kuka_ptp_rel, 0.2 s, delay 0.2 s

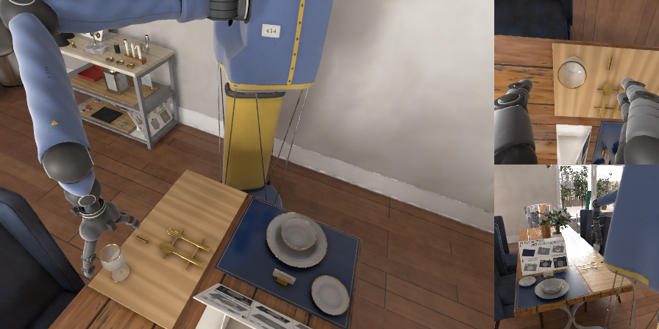R joints 93 68 -115 92 -67 0 -33, 692 -624 962, 0 0 -100, -84 55 0, 152, tips 0 -92 176, 15 91 178, -15 91 178. Torso joints 888. Camera 1159 -369 1758, -68 20 -70, 18 98 10

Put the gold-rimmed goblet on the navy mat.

PTP_REL {A1 0.11, A2 0.05, A3 -0.19, A4 -0.01, A5 0.10, A6 0.04, A7 -0.07}
